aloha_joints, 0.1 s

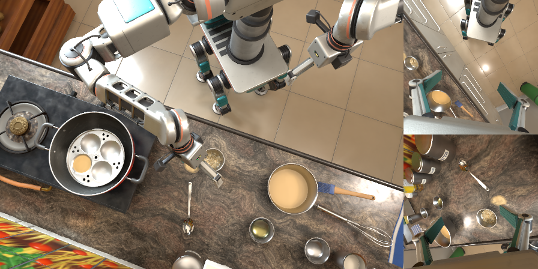R joints 65 86 -50 118 -122 88 69, 532 -481 159, 45 9 -89, -79 -43 -44, 144. L joints 121 2 -85 90 -102 117 -128, 414 -65 290, 0 0 -100, 0 100 0, 144. Torso joints 248. Camera 588 -495 1068, -18 7 -98, 43 90 -1
[2.117, 0.032, -1.486, 1.575, -1.782, 2.036, -2.235, 1.00, 1.128, 1.507, -0.879, 2.066, -2.136, 1.542, 1.212, 1.00, 0.248]

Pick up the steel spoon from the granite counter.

[2.124, 0.032, -1.483, 1.574, -1.781, 2.041, -2.237, 1.00, 1.335, 1.451, -1.152, 1.984, -2.154, 1.512, 1.065, 1.00, 0.246]
